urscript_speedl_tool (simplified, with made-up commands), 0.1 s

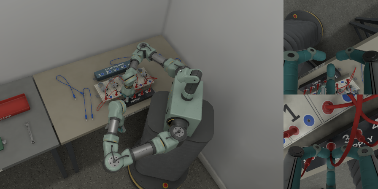R 63 1488 1003, 0 100 0, 86 0 -51, 3, tips 0 -10 130, 9 6 130, -7 5 130. L -2 1354 689, 0 100 1, -91 0 -42, 24, tips 0 20 133, 17 -10 132, -17 -10 133. Base. Camera 1540, 9 81 57, 99 -11 0

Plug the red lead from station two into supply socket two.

right: speedl(in_tool([0.000, -0.001, -0.034, 0.02, -0.01, 0.00]), a=5)
right: rq_move(255)
right: set_thumb([0.000, -0.043, 0.009])
right: set_index([0.035, 0.021, 0.015])
right: set_middle([-0.040, 0.031, 0.025])
left: speedl(in_tool([0.000, 0.000, 0.000, 0.00, 0.00, 0.00]), a=5)
left: rq_move(212)
left: set_thumb([0.000, 0.000, 0.000])
left: set_index([0.000, 0.000, 0.000])
left: set_middle([0.000, 0.000, 0.000])
set_base([0.000, 0.000, 0.00])
